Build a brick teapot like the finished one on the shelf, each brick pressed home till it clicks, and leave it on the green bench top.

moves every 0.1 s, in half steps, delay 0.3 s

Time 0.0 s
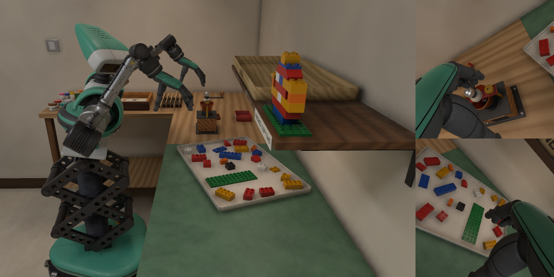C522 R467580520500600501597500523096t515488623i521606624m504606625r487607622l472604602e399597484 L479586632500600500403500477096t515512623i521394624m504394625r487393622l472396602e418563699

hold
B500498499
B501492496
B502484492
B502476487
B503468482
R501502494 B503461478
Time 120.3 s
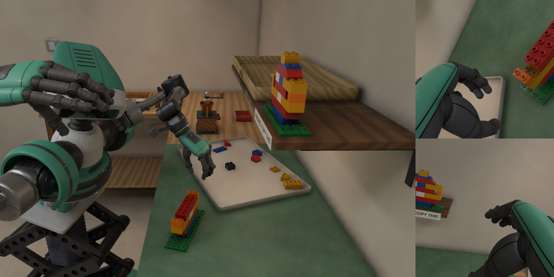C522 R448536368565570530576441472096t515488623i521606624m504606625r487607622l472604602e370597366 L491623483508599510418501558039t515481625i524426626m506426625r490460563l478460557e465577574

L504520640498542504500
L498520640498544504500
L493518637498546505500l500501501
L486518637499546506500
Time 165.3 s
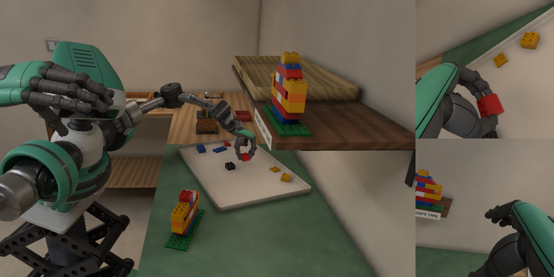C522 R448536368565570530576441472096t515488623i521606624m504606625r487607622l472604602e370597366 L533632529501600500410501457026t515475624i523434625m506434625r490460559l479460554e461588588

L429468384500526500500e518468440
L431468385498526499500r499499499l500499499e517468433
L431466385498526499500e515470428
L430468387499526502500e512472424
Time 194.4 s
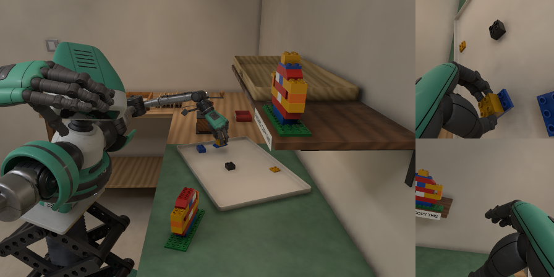C522 R448536368565570530576441472096t515488623i521606624m504606625r487607622l472604602e371597366 L513638582525596516441502581025t514474624i524434625m506433625r490457556l478458551e412610619

L480474361499480497500
Re500500500 L477472362498480499500e589454464
L476472364498480499500
L475470366500480500500
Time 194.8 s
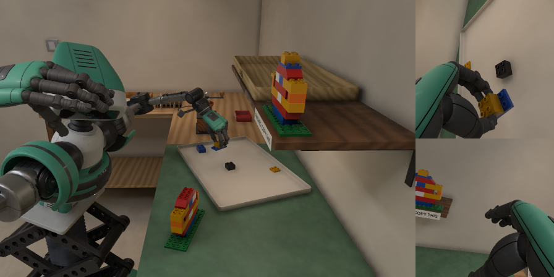C522 R448536368565570530576441472096t515488623i521606624m504606625r487607622l472604602e370597366 L510630555523595520431501572025t514474624i524434625m506433625r490457556l478458551e422606617

L472474364498482499500
L469470365498482499500e595434403
L468468367498482499500e584428387
L466468366500480500500e575430374
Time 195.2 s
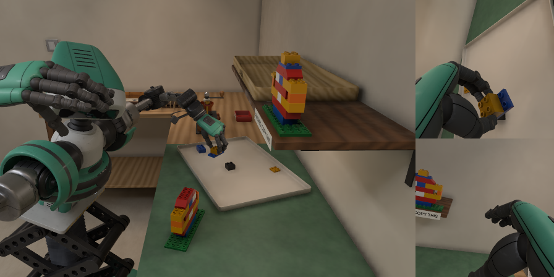C522 R448536368565570530576441472096t515488623i521606624m504606625r487607622l472604602e370597366 L506624528520595523422502562025t514474624i524434625m506433625r490457556l478458551e442595607

L464468367500482500500e561438365
L462470366498482499500e545444358
L459468367498482499500e527446354
L457474368500482500500
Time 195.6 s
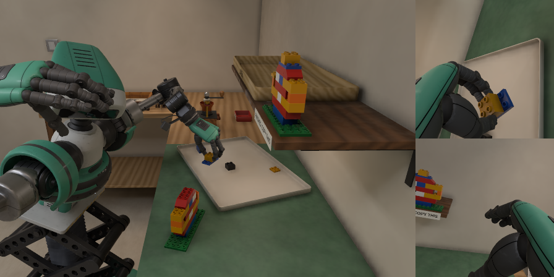C522 R448536368565570530576441472096t515488623i521606624m504606625r487607622l472604602e370597366 L500618501517595525414502551025t514474624i524434625m506433625r490457556l478458551e460582586

L456476370501484498500
L457488373499484497500
L458500380498486499500e477486362
L463510402500488500500
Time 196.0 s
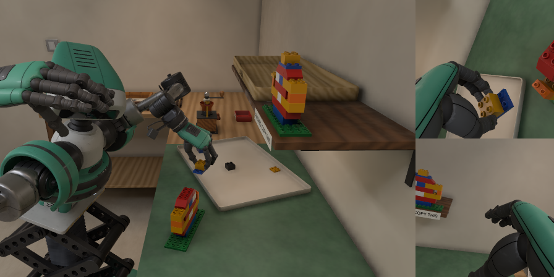C522 R448536368565570530576441472096t515488623i521606624m504606625r487607622l472604602e371597366 L492612474514595527408502540025t514474624i524434625m506433625r490457556l478458551e467571556

L471510428498492499500
L482508461498496499500
L495502487
L500500500
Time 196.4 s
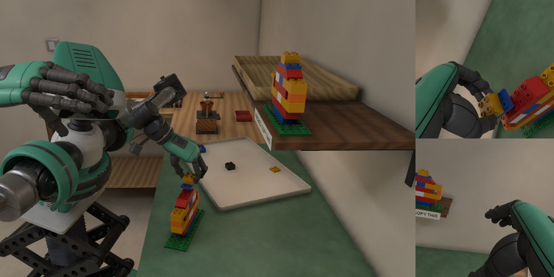C522 R448536368565570530576441472096t515488623i521606624m504606625r487607622l472604602e370597366 L484611450511595529405502530025t514474624i524434625m506433625r490457556l478458551e464568529

hold
hold
L501502503500498500500
L503506503502496501500
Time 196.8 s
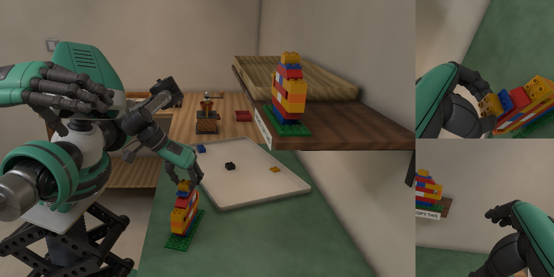C522 R448536368565570530576441472096t515488623i521606624m504606625r487607622l472604602e370597366 L482612445511595529404503528025t514474624i524434625m506433625r490457556l478458551e462569523

L501508503t506466487m500517493
L499508502
L497506501
L500508500
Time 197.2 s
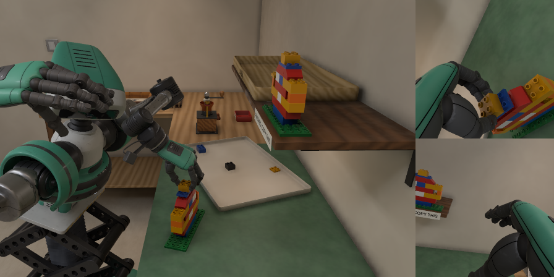C522 R448536368565570530576441472096t515488623i521606624m504606625r487607622l472604602e370597366 L483613445510595529404502526025t514474624i524434625m506433625r490457556l478458551e462569523

L500512500
L500520500
L500528500
L500534500
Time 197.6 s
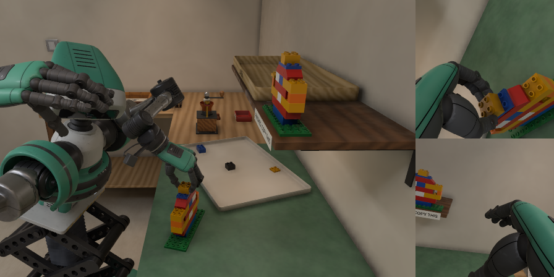C522 R448536368565570530576441472096t515488623i521606624m504606625r487607622l472604602e370597366 L483614445510595529404502526025t515474624i524434625m507434625r490457556l478458551e463570523

L501532503
L499528502
hold
hold
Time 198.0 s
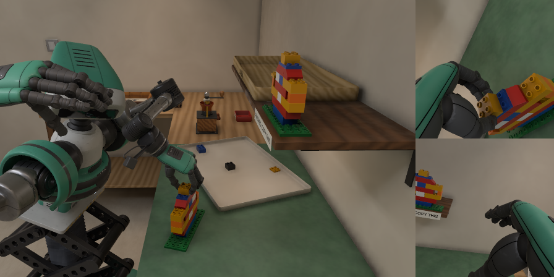C522 R447536368565570530576441472096t515488623i521606624m504606625r487607622l472604602e370597366 L483616445511595529403503526025t513474624i524434625m506434624r490457556l478458551e463571522

L499512502501500503500t503482495i499509497m499508497
L499504502t501500500i500501500m500501500
L499502502t500501500i500499500m500499500
L499496502t500501500i500499500
L499472502t500501500i500498500m500498500e491484500
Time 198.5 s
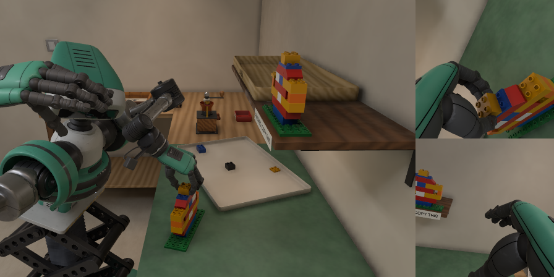C522 R448536368565570530576441472096t515488623i521606624m504606625r487607622l472604602e370597365 L483616445510595529403503526026t513475624i524434625m506433624r490457556l478458551e463571523

L504446506t500502500i500498500m500498500e486474507
L530444531497494497500t501504500i500495500m500495500r500500503l500501503
L559464560494488495500t501503500m500497500r500501503
L585496585490484493500t501501500m500498500r500502507l501502506
